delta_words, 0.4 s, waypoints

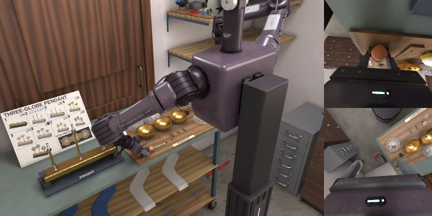R 318 569 1465, 7 100 -4, -99 6 -13, 110. L -133 907 1139, 55 74 39, -58 0 81, 46. Base. Camera 933, -2 49 87, 100 4 0

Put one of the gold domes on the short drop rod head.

R right 1 tipaway 0 L right 2 up 41 away 2 tipaway 0 B500500500
